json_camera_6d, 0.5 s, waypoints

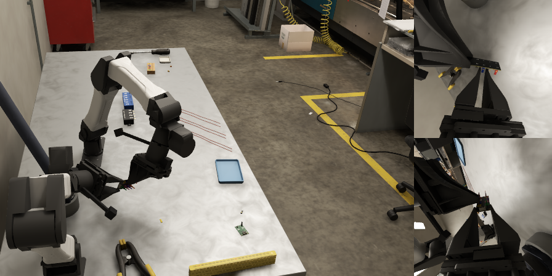R -252 135 1194, 45 0 89, -41 89 21, 29. L -219 123 1220, -39 90 19, 41 -2 91, 10. Camera 865, 5 -85 -53
{"right": {"position": [-0.252, 0.135, 1.194], "rotation": [0.795, 0.456, -0.399, -0.407, 0.890, 0.206], "gripper": 0.029}, "left": {"position": [-0.219, 0.123, 1.220], "rotation": [-0.827, -0.431, 0.361, 0.408, -0.020, 0.913], "gripper": 0.010}}

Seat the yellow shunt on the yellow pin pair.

{"right": {"position": [-0.252, 0.134, 1.194], "rotation": [0.796, 0.456, -0.399, -0.406, 0.890, 0.206], "gripper": 0.019}, "left": {"position": [-0.167, 0.120, 1.212], "rotation": [-0.833, -0.412, 0.369, 0.412, -0.019, 0.911], "gripper": 0.010}}
